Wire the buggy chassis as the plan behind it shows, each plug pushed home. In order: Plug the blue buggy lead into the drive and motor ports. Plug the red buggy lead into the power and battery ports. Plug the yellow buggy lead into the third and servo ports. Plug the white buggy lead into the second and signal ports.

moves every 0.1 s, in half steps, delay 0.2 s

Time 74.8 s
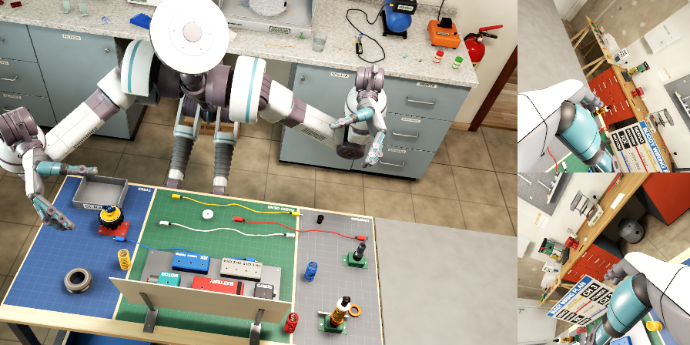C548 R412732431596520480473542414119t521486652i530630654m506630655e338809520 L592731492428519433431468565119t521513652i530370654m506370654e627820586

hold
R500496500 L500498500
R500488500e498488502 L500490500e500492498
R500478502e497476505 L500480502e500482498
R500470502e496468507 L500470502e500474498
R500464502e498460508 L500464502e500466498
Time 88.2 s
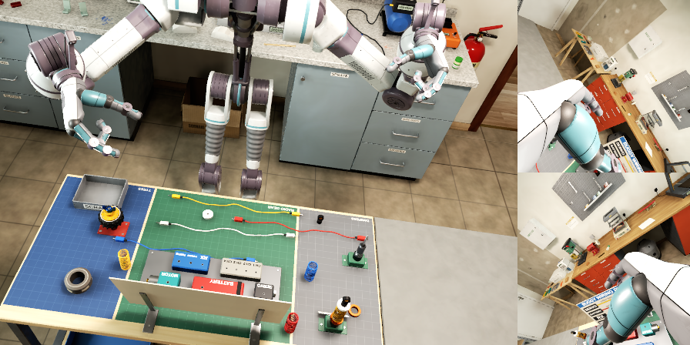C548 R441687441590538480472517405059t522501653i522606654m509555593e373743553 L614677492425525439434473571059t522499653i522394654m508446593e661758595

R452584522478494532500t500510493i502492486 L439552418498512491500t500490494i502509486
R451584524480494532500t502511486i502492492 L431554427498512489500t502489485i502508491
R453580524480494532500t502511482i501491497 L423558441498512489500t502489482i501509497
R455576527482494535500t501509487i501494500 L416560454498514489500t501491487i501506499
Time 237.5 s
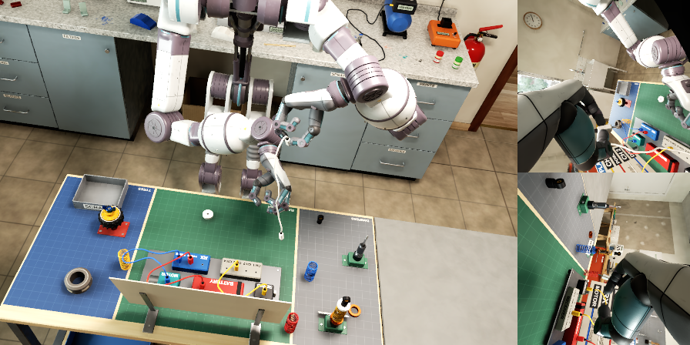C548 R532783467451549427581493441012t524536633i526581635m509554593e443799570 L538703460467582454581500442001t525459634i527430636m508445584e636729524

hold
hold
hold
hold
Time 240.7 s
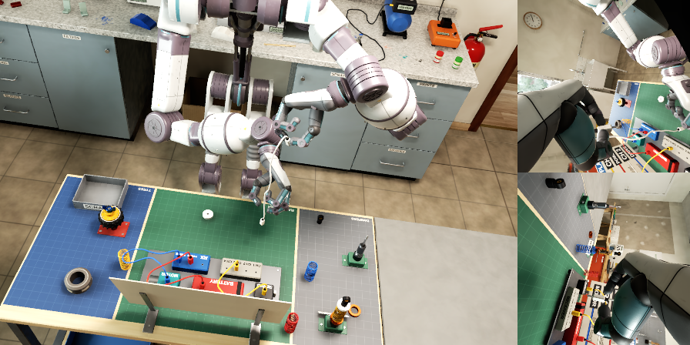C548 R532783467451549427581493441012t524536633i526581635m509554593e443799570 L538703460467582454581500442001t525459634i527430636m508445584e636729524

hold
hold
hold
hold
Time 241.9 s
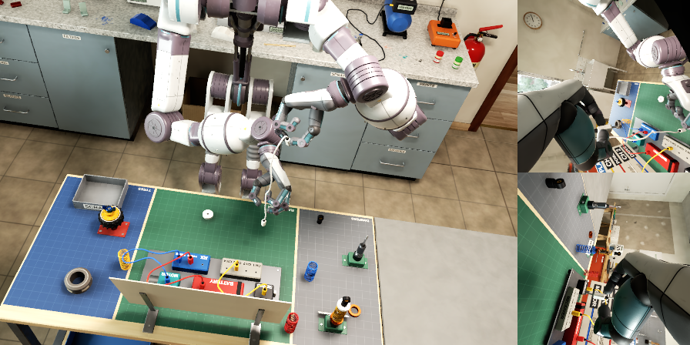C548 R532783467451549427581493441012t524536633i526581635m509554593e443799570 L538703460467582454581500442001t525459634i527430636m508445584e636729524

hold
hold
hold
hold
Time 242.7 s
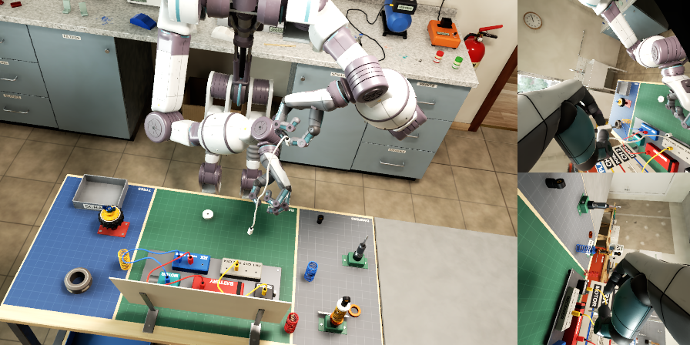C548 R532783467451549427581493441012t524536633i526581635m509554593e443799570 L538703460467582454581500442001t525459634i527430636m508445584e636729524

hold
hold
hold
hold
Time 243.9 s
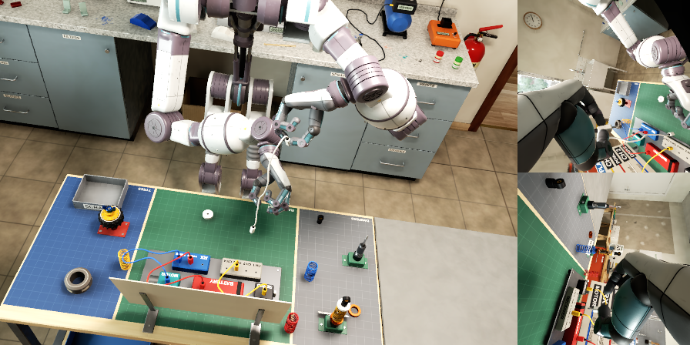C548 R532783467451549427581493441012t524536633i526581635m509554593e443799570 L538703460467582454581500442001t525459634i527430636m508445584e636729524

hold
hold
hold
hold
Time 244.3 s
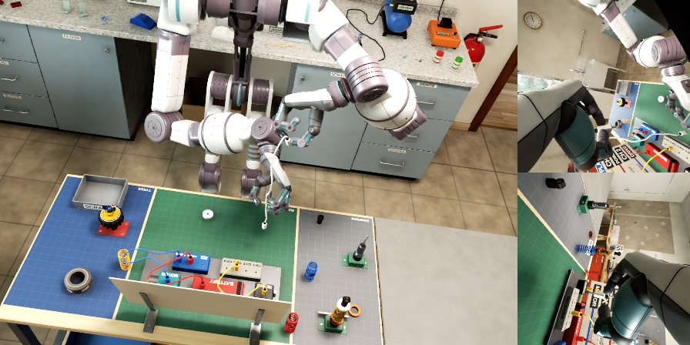C548 R532783467451549427581493441012t524536633i526581635m509554593e443799570 L538703460467582454581500442001t525459634i527430636m508445584e636729524

hold
hold
hold
hold
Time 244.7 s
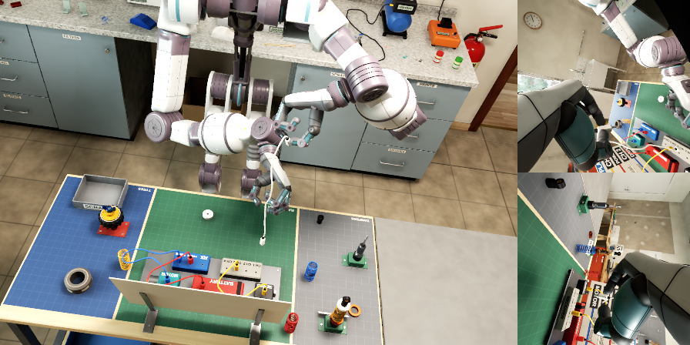C548 R532783467451549427581493441012t524536633i526581635m509554593e443799570 L538703460467582454581500442001t525459634i527430636m508445584e636729524

hold
hold
hold
hold
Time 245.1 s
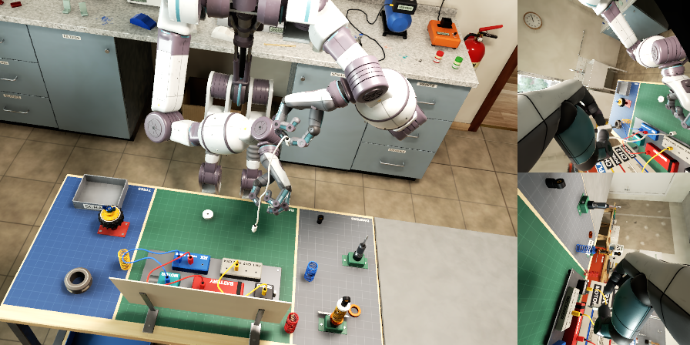C548 R532783467451549427581493441012t524536633i526581635m509554593e443799570 L538703460467582454581500442001t525459634i527430636m508445584e636729524

hold
hold
hold
hold
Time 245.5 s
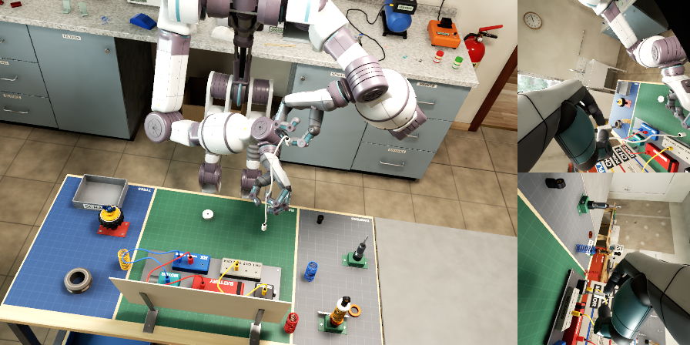C548 R532783467451549427581493441012t524536633i526581635m509554593e443799570 L538703460467582454581500442001t525459634i527430636m508445584e636729524

hold
hold
hold
hold
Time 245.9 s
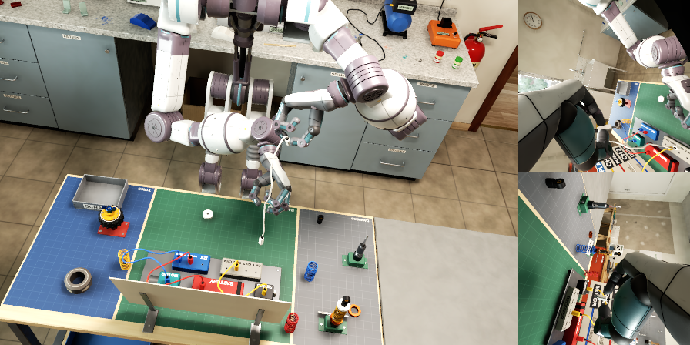C548 R532783467451549427581493441012t524536633i526581635m509554593e443799570 L538703460467582454581500442001t525459634i527430636m508445584e636729524

hold
hold
hold
hold
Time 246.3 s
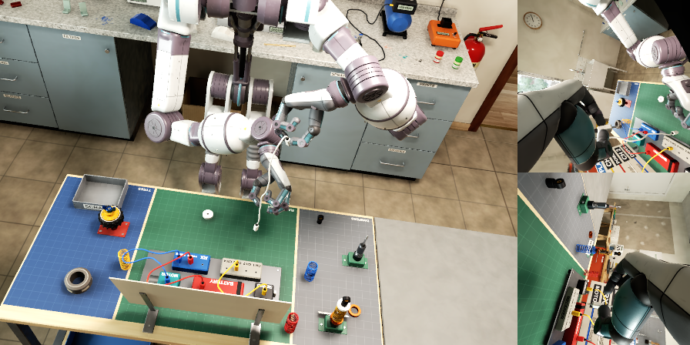C548 R532783467451549427581493441012t524536633i526581635m509554593e443799570 L538703460467582454581500442001t525459634i527430636m508445584e636729524

hold
hold
hold
hold
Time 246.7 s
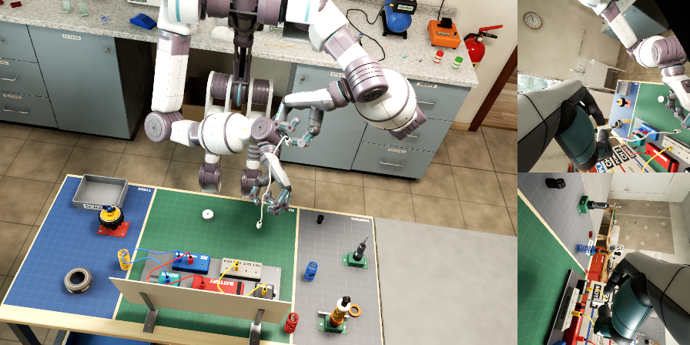C548 R532783467451549427581493441012t524536633i526581635m509554593e443799570 L538703460467582454581500442001t525459634i527430636m508445584e636729524

hold
hold
hold
hold
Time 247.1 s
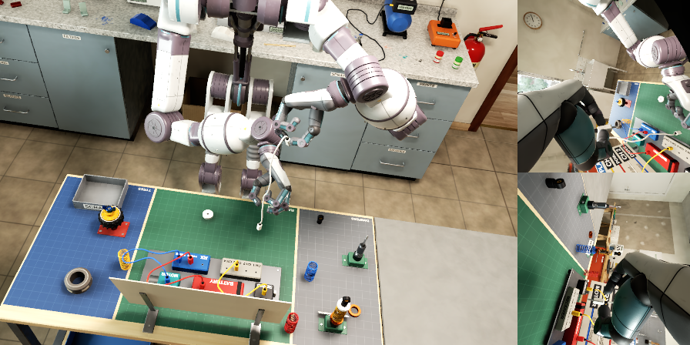C548 R532783467451549427581493441012t524536633i526581635m509554593e443799570 L538703460467582454581500442001t525459634i527430636m508445584e636729524

hold
hold
hold
hold
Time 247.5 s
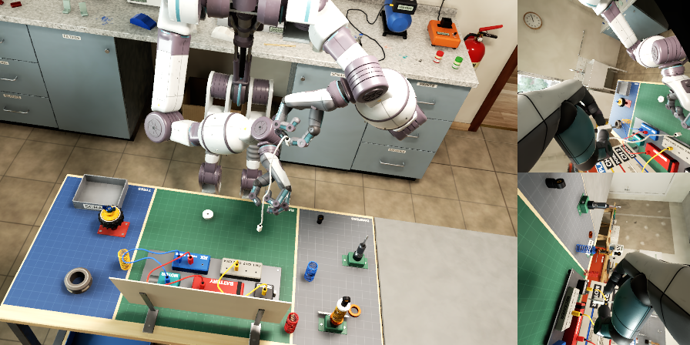C548 R532783467451549427581493441012t524536633i526581635m509554593e443799570 L538703460467582454581500442001t525459634i527430636m508445584e636729524

hold
hold
hold
hold
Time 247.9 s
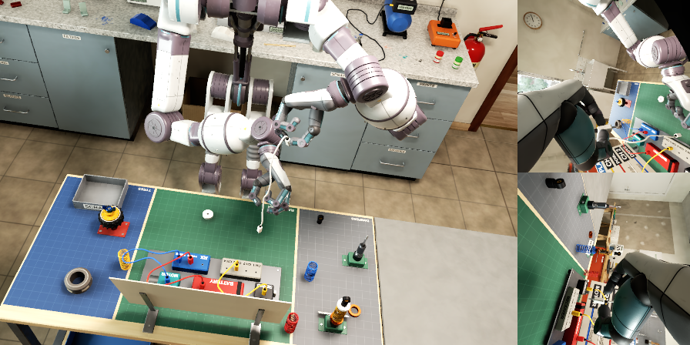C548 R532783467451549427581493441012t524536633i526581635m509554593e443799570 L538703460467582454581500442001t525459634i527430636m508445584e636729524

hold
hold
hold
hold
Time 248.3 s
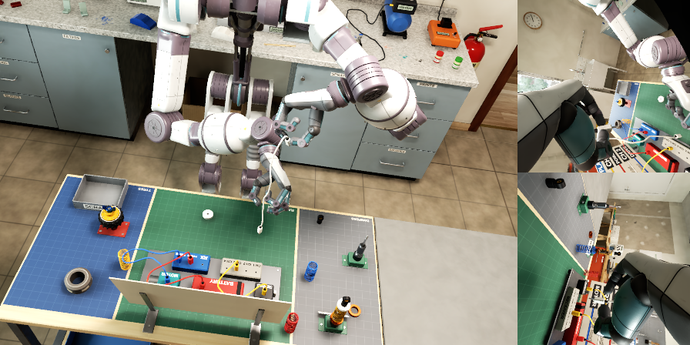C548 R532783467451549427581493441012t524536633i526581635m509554593e443799570 L538703460467582454581500442001t525459634i527430636m508445584e636729524

hold
hold
hold
hold
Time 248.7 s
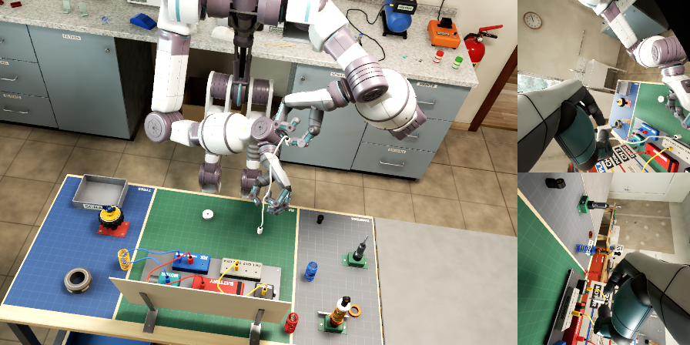C548 R532783467451549427581493441012t524536633i526581635m509554593e443799570 L538703460467582454581500442001t525459634i527430636m508445584e636729524

hold
hold
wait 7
R501502496500502500500
R503506480502508500500
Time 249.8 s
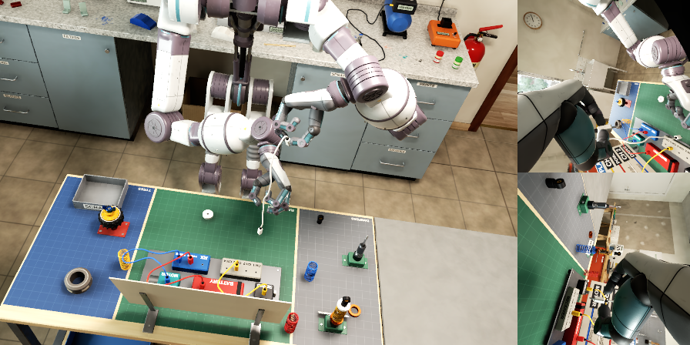C548 R532783467451549427581493441012t524536633i526581635m509554593e443799570 L538703460467582454581500442001t525459634i527430636m508445584e636729524

R505510458504518501500
R509512441506524499500
R511514435506528499500
R502512437504524501500
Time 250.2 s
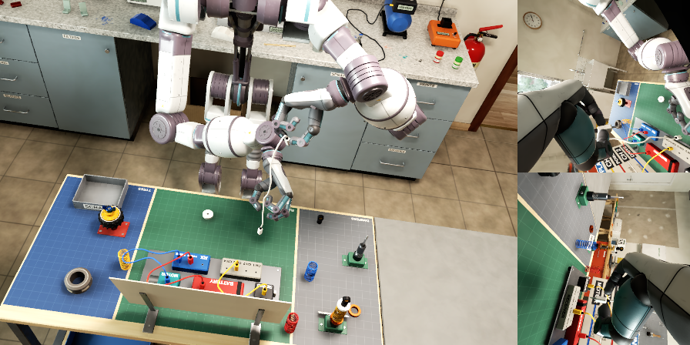C548 R532785460444550435574495433012t524536633i526581635m509554593e452798566 L538703460467582454581500442001t525459634i527430636m508445584e636729524

R490506444502518500500e532480468
R478502460 L498500502
R477498474500502500500
R484502488
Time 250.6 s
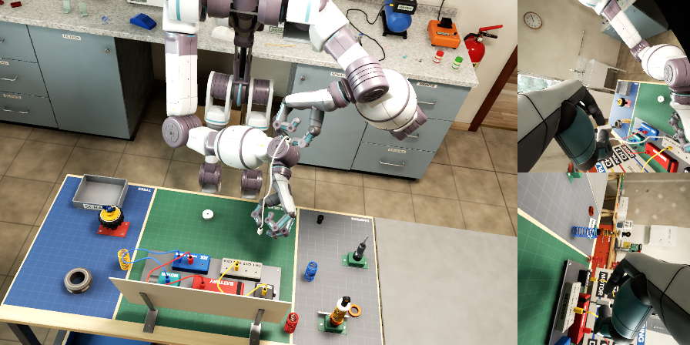C548 R531786450435552444564497423012t524536633i526581635m509554593e460795561 L538703460467582454581500442001t525459634i527430636m508445584e636729524

hold
hold
Rt500502500i500498500
Rt500505500i500495500
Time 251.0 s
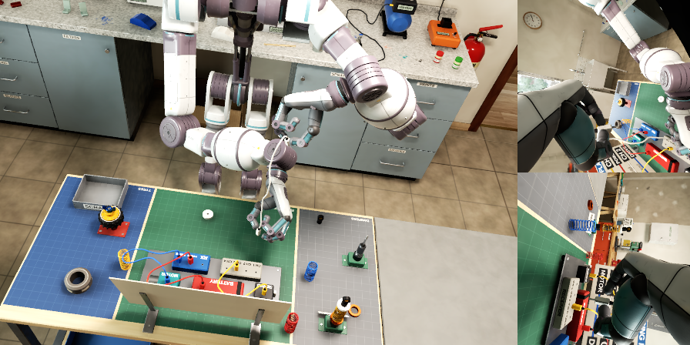C548 R528786447435552444564497423012t524536633i526581635m509554593e459794560 L538703460467582454581500442001t525459634i527430636m508445584e636729524

hold
Ri500495500
Ri501495500
Rt500502500i501495500
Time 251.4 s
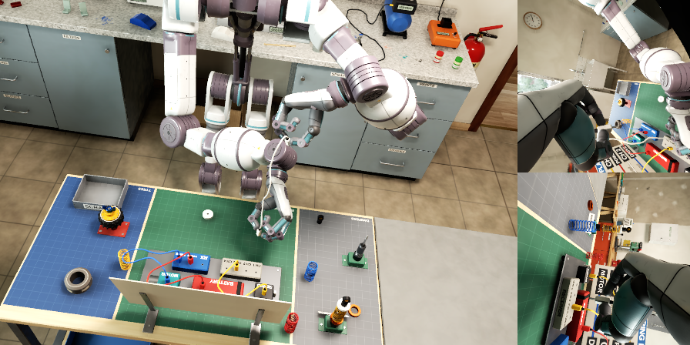C548 R529786447435552444564497423005t524540633i526577635m509554592e459794560 L538703460467582454581500442001t525459634i527430636m508445584e636729524

Rt500503500i501495500
Rt500503500i500495500
Rt500500499i500499499
Rt500502498i500498498m500500497
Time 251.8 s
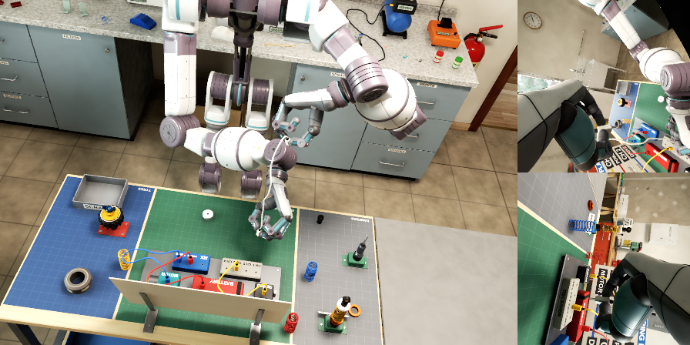C548 R529786447435552444564497423000t524542634i527571636m509554592e459794560 L538703460467582454581500442001t525459634i527430636m508445584e636729524

Rt501502498m500499496
Rt501504499i501496499m500500496
Rm500500496
Rm500500496
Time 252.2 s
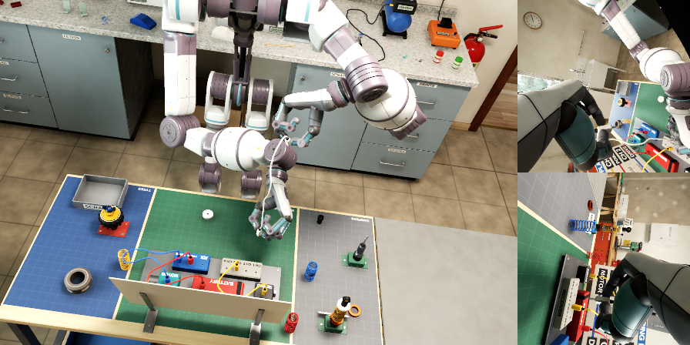C548 R529786447435552444564497423000t524542632i527571635m509554589e459794560 L538703460467582454581500442001t525459634i527430636m508445584e636729524

Rm500500496
R498500498t500504499i500496498m500500496 L498504498t501496498m500500501
R497506479496506499500t501507497i501494496 L495526487493502505500t501495498i501504498m500500499
R491514457490514498500t501508497i501492496m500501497e510490482 L490554471488504509500m500500498
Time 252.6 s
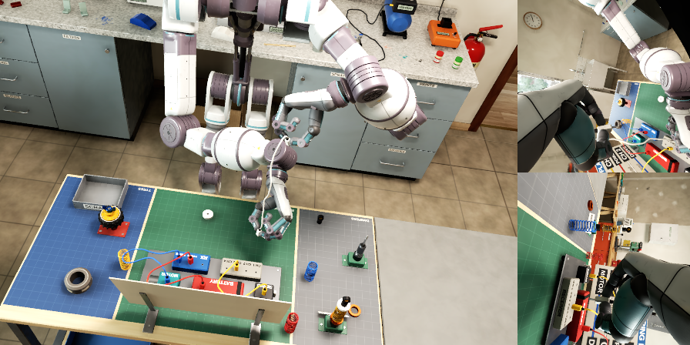C548 R529786447435552444564497423000t524542633i527570636m509554584e459794560 L538704460467582454581500442001t525459633i527430636m508445584e636729524

R487524433486520497500t501509497m500501497e500472455 L487584456482506514500i501505498m500500497
R482530418482522496500e492458437 L486596445478508517500m500500497
R476538425486518497500t501508497m500501498e486458444 L482602443477508519500
R475548449490512498500e488478471 L482602445478506517500t501494498i501506497m500499498
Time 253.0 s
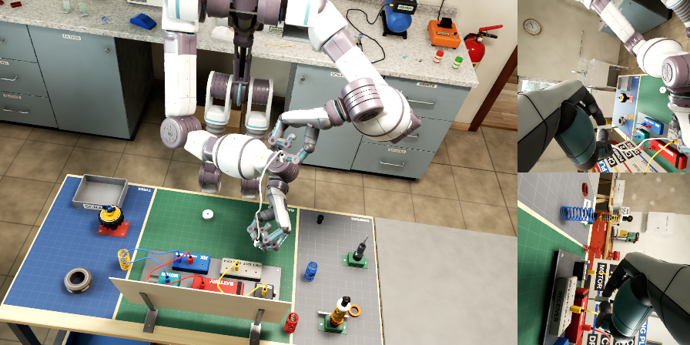C548 R526790437430549448555490417000t524543633i527570636m509555580e460791555 L535716454459574447579501439000t525458633i527431636m508445582e636737527

R477544474 L484586455480504516500t501494497
R482538490 L487566468483504512500t501493497i501507496
R489520495 L494536482488502506500t501492497i501508496m500500499
R496508499 L497514493t501493497i501507496
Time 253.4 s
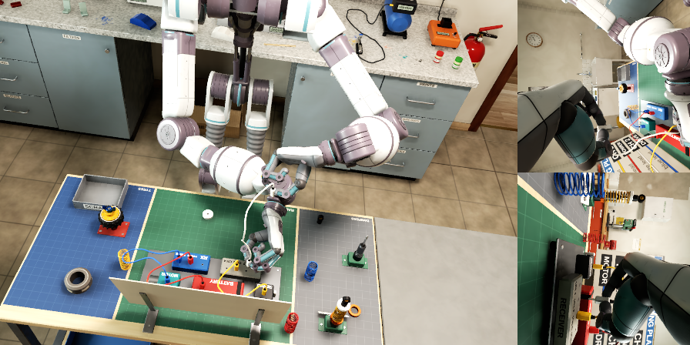C548 R521799428427547451548484414000t524543633i527570636m509556579e459786547 L531735442448561440576501435000t525458633i527431636m508444580e632752534

Lt501494498i501506497
Lt501496499i501504498
hold
hold
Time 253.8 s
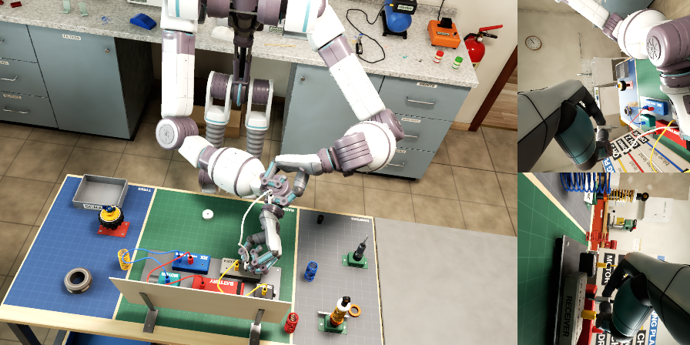C548 R520800427427547450548484414000t524543633i527570636m509556579e458786548 L530738441446558438576500435000t525458633i527431636m509444579e631756536

Lt501496498m500500501
hold
L498498500
hold
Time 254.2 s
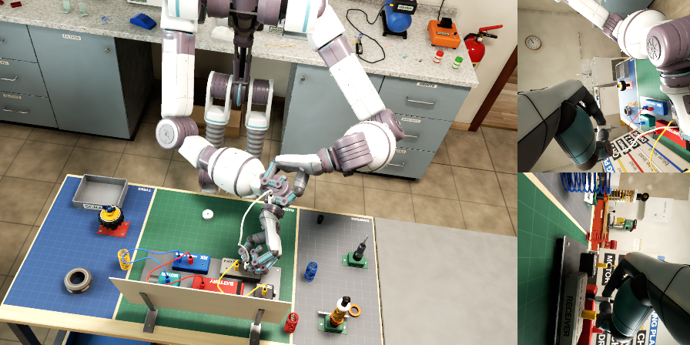C548 R520801427427547450548484414000t524543633i527570636m509556579e457786548 L530738441447558438576500435000t525458633i527431636m509444580e631756536

hold
hold
R502504500504500499500
R504508501506500499500
R502510500504500499500
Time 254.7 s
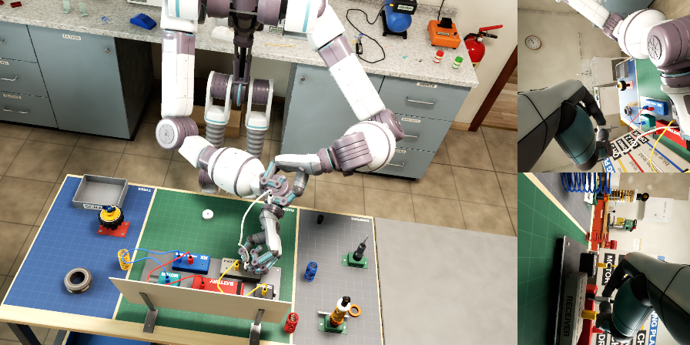C548 R520801427427547451548485414000t524543633i527570636m509556579e458786548 L530738441447558438576500435000t525458633i527431636m509444580e631756536

R500508500i502491495
R498508500
R500508500
R500512500
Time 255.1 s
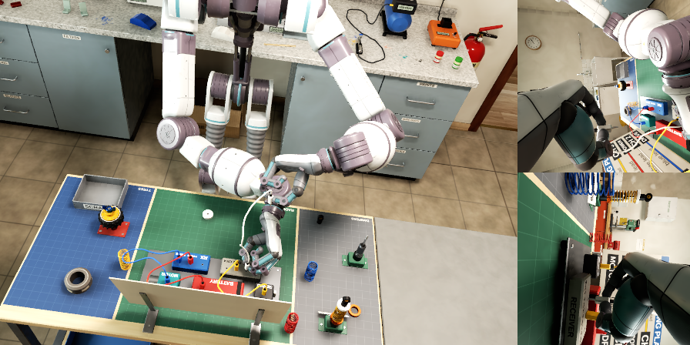C548 R521802428427549452548486414000t524543633i527570636m509556579e458787548 L530738441447558438576500435000t525458633i527431636m509444580e631756536

R500514500
hold
R500506500
hold
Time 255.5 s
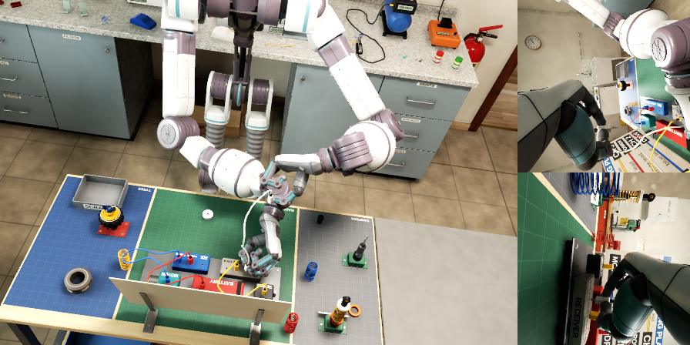C548 R521805428427549452548486414000t523543633i528570636m509556579e459787549 L530737441447558438576500435000t525458633i527431636m509444580e631755536

hold
Rt503513494i503486492m500499501
Rt504521489i504479486
Rt504523487i503477484
Rt504524487i501476484
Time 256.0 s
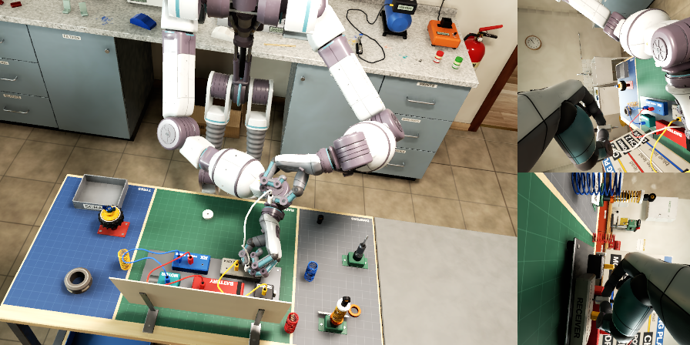C548 R521805428427549452548486414000t524544633i530570636m509556579e459787549 L530738441447558438576500435000t525458633i527431636m509444580e631756536

Rm500501499
Ri505476483
hold
hold
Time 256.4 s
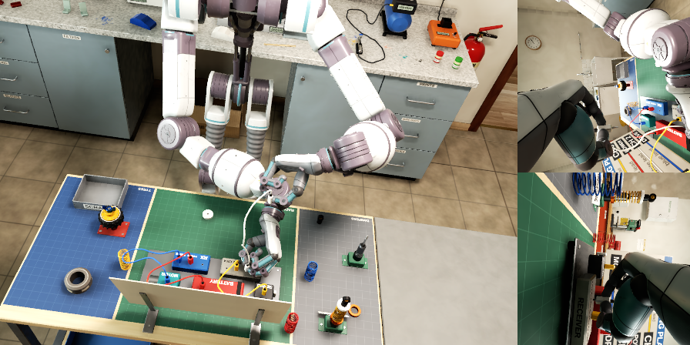C548 R521805428427549452548486414000t523544633i528570636m509556579e459787549 L530737441447558438576500435000t525458633i527431636m509444580e631756536

R498504498
R498510498
R500516500
R500520500
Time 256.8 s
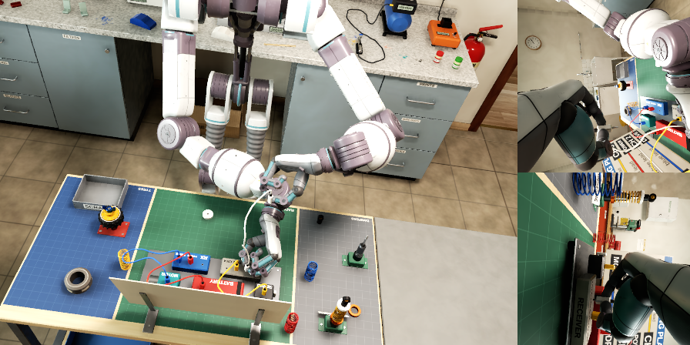C548 R521805428427549452548486414000t523544633i527570636m509556579e459787549 L530737441447558438576500435000t525458633i527431636m509444580e631755536

R498522498
R500520498
hold
R500518498
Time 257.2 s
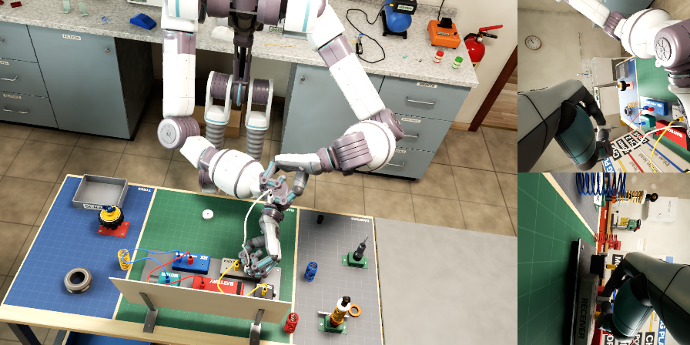C548 R521807428427549451548486414000t522544633i527570636m509556579e459787550 L530737441447558438576500435000t525458633i527431636m509444580e631755536

hold
hold
R500508500t506522488i505478484
R500502500t505516493i504484490
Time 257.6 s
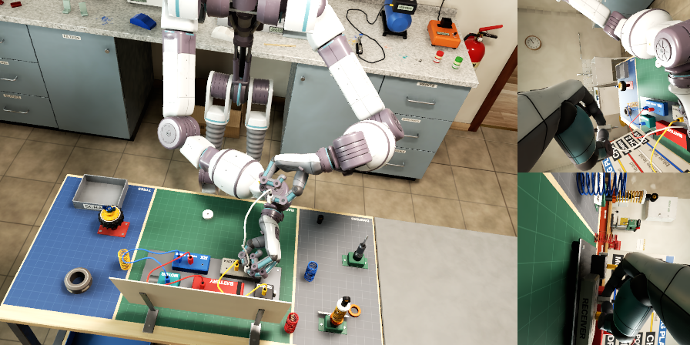C548 R521807428428549451548485414000t521544632i527570636m509556579e459787550 L530738441447558438576500435000t525458633i527431636m509444580e631756536

Rt501505498i501494497
Rt500499500i500500501
Ri500501500
R500502500t500499500
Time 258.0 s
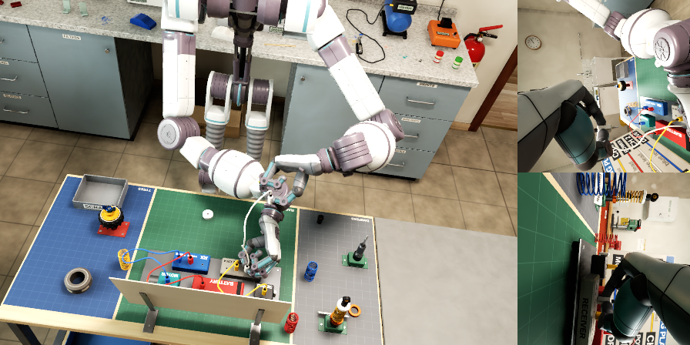C548 R521807428428549452548486414000t521544632i527570636m509556579e459788550 L530738441447558438576500435000t525458633i527431636m509444580e631756536

Ri500501499
Rt501497499i500503499
Rt501492501i499508499m500499504
R500500500t502493500m500498508
Rt502497501i499504500m500498509
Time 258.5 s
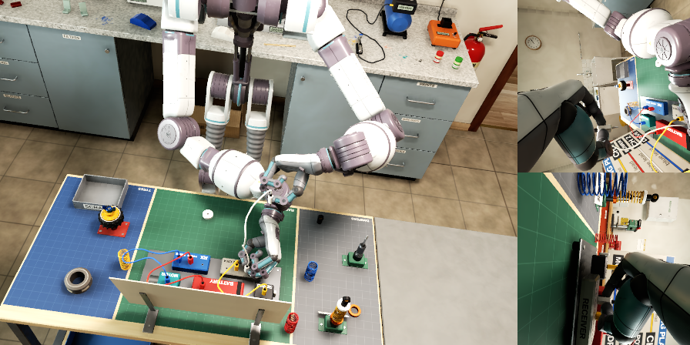C548 R521807428427549452548486414004t521540632i527574636m509556579e459788550 L530737441447558438576500435000t525458633i527431636m509444580e631755536

R504500501t502501500m500500508
R520494511t501502500m500500506e507496495
R538486521t501502500e510486484
R557468529i500499499e505468460 L502502500
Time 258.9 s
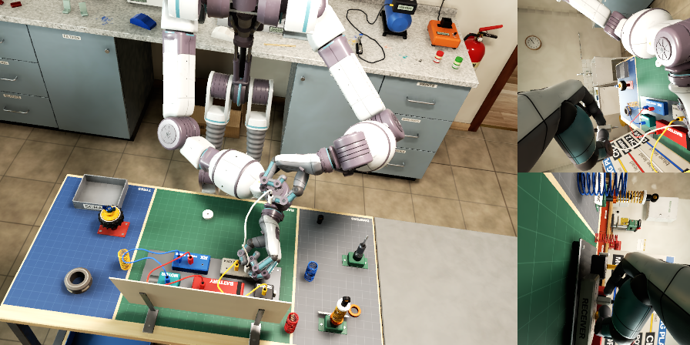C548 R521807428427549452548486414011t523536633i526579636m509554589e459788550 L530737441447558438576500435000t525458633i527431636m509444580e631755536

R557452538t501498500i500502499e496456448
R524444549502492500500t500498500e462472467
R478446559506484499500m500500501e424496499 L496504499
R433458561508480500500e388510522 L482520498502502502500
